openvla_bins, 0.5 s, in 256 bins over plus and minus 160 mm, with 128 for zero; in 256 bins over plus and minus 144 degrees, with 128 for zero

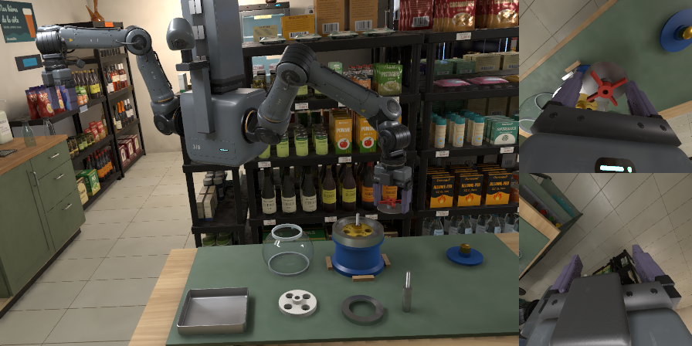R -672 -231 1395, 7 94 34, -85 -12 51, 94. L 397 95 1220, 7 94 34, 71 20 -68, 79. Base. Camera 716, -7 -94 -34

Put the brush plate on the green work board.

128 128 128 128 128 128 255 178 189 168 128 128 128 184 128 128 128
